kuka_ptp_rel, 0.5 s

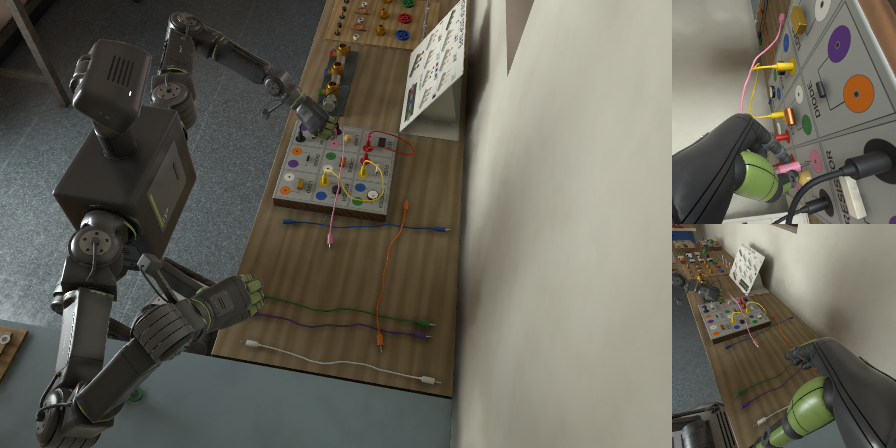R joints 73 75 -26 106 -52 96 -163, 322 -278 378, -31 38 -87, 77 64 1, 96, tips 15 -12 123, 21 106 124, 4 106 125, -13 107 122, -28 104 102. L joints 91 109 -112 119 90 -15 -73, 397 459 86, 63 36 -68, -50 87 0, 2, tips 17 -35 124, 16 -58 126, 7 -45 63, -10 -43 57, -22 -41 52. Torso joints 398. Base. Camera 588 -704 1247, -8 58 -81, 98 18 2

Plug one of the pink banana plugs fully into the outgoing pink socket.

L: PTP_REL {A1 -0.97, A2 -0.78, A3 -1.88, A4 -0.11, A5 -6.68, A6 3.13, A7 4.87}
L: GRIP(0.0)
L: SET_thumb({thumb_x -0.3, thumb_y 1.2, thumb_z 0.0})
L: SET_middle({middle_x 0.0, middle_y 0.4, middle_z 2.0})
